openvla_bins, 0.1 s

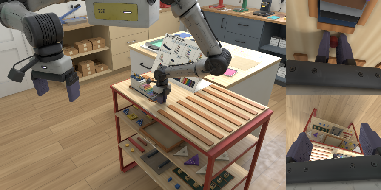R -235 -8 655, 3 86 51, -94 -15 31, 94. L 110 32 1379, 2 86 50, 80 -32 51, 17. Base. Camera 757, -3 -86 -51

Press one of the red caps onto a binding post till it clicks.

128 128 128 128 128 128 255 127 122 126 128 128 128 1 128 128 128
